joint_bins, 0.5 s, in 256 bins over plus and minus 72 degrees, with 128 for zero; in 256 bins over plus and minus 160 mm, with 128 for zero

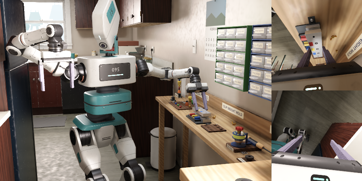R joints 19 121 9 116 -49 101 -153, 281 -383 277, 0 0 -100, 0 -100 0, 128. L joints 124 117 -117 120 -90 67 -18, 386 461 69, 53 -22 -82, 38 93 0, 50. Torso joints 239. Base. Camera 1605 -788 510, -83 53 -19, 54 84 -1

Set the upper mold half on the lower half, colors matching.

128 128 128 128 128 128 128 255 126 128 125 128 127 124 127 79 128 128 128 128
